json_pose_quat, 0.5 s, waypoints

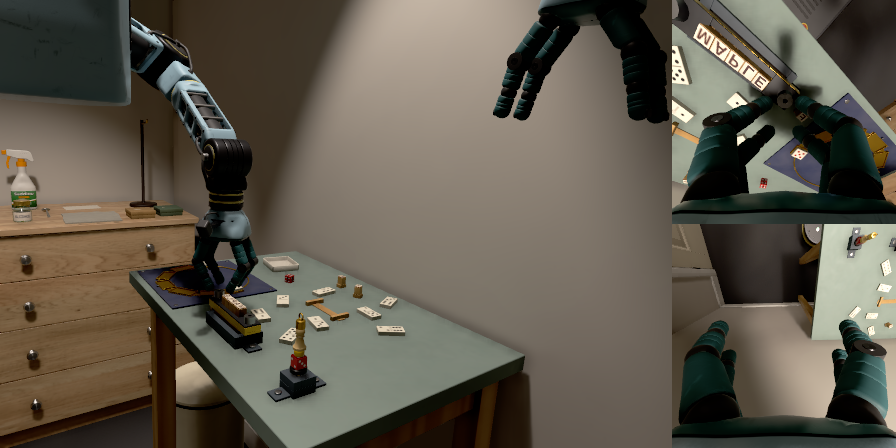R 462 -359 381, 0 0 -100, 0 100 0, 112, tips 19 -66 131, 19 66 131, -19 66 131, -19 -66 131. L 323 152 66, 0 0 -100, -66 75 0, 23, tips 19 19 131, 19 -19 131, -19 -18 131, -19 18 130. Base. Camera 7 -599 343, 58 79 -20, 81 -58 6
{"right": {"position": [0.462, -0.359, 0.381], "rotation": [0.001, 0.000, -1.000, -0.001], "gripper": 0.112, "thumb": [0.019, -0.066, 0.131], "index": [0.019, 0.066, 0.131], "middle": [-0.019, 0.066, 0.131], "ring": [-0.019, -0.066, 0.131]}, "left": {"position": [0.323, 0.152, 0.066], "rotation": [0.002, 0.354, -0.935, -0.001], "gripper": 0.023, "thumb": [0.019, 0.019, 0.131], "index": [0.019, -0.019, 0.131], "middle": [-0.019, -0.018, 0.131], "ring": [-0.019, 0.018, 0.130]}, "base": [0.000, 0.000, 0.000]}

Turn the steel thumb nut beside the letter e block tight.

{"right": {"rotation": [0.001, 0.000, -1.000, 0.000]}, "left": {"position": [0.300, 0.157, 0.073], "rotation": [0.000, 0.850, -0.526, 0.001], "gripper": 0.022, "thumb": [0.018, 0.019, 0.131], "ring": [-0.019, 0.019, 0.131]}, "base": [0.000, 0.000, 0.001]}
